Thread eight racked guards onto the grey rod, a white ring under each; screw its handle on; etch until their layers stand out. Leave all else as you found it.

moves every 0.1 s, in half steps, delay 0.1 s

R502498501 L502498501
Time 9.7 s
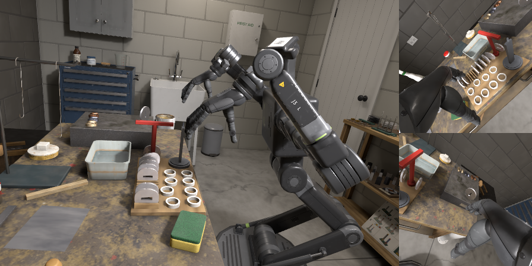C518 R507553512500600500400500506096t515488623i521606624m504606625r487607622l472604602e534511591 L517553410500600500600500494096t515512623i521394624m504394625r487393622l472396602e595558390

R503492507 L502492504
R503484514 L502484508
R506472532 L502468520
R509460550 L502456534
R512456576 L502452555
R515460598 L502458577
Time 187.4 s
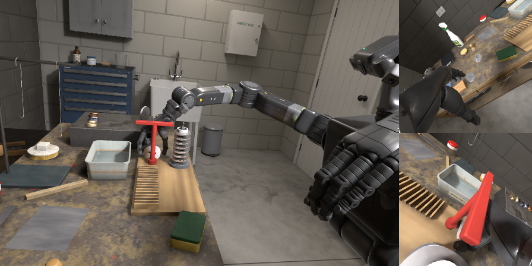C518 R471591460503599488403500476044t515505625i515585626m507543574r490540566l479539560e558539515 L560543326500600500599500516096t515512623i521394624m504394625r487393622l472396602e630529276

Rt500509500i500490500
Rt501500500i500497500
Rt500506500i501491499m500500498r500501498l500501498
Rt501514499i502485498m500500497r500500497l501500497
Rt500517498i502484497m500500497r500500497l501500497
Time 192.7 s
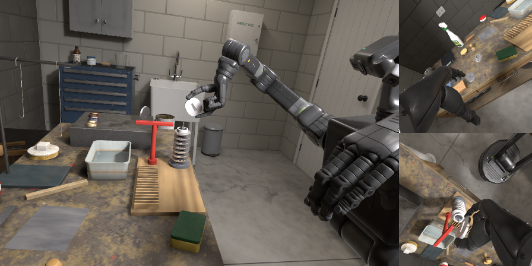C518 R504547460416550480551586496037t516510625i515579625m507545563r490543556l478542551e574523524 L560543326500600500599500516096t515512623i521394624m504394625r487393622l472396602e630529276

R495510497424528508500e548560551
R495510497424526510500
R495512495424526510500
R494512493422526511500
R494512493422526511500
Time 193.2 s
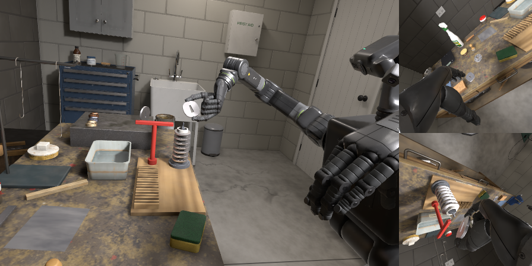C518 R502549459408531476539566436037t516510625i515579625m507545563r490543556l478542551e585537535 L560543326500600500599500516096t515512623i521394624m504394625r487393622l472396602e630529276

R492514491426524508500
R490518492430520507500
R488524492437516503500
R489530494445512502500
R489528494459508499500
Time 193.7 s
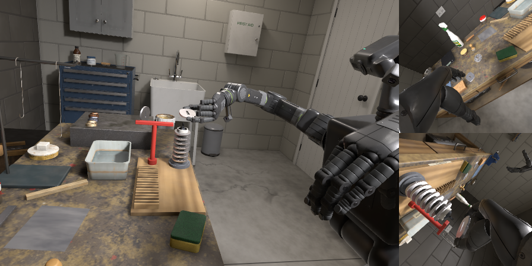C518 R500552457403516480523523405037t516510625i515579625m507545563r490543556l478542551e595550541 L560543326500600500599500516096t515512623i521394624m504394625r487393622l472396602e630529276

R491520496471504500500
R495510497484502499500
hold
hold
hold
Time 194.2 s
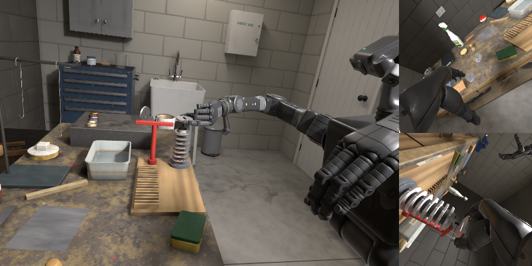C518 R497557456403513481519500402037t516510625i515579625m507545563r490543556l478542551e596552542 L560543326500600500599500516096t515512623i521394624m504394625r487393622l472396602e630529276

R502500498502502500500
R500504498502506500500
R499508496502508502500
R499510496500510502500
R501516496t499518498
